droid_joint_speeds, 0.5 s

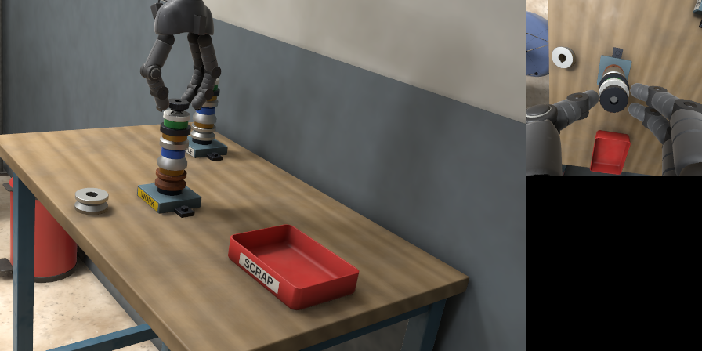R joints 129 2 -108 83 -80 40 153, 742 164 204, 1 0 -100, 96 27 1, 43, tips 0 -33 177, 15 32 178, -15 32 178. Torso joints 448. Camera 303 -885 497, 49 80 -35, 87 -47 14

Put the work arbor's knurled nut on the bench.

[0.08, -0.02, -0.13, 0.03, 0.15, 0.10, -0.25, 0.80, 0.000, 0.003, 0.000, 0.000, -0.016, 0.000, 0.000, -0.017, 0.000, 0.002]
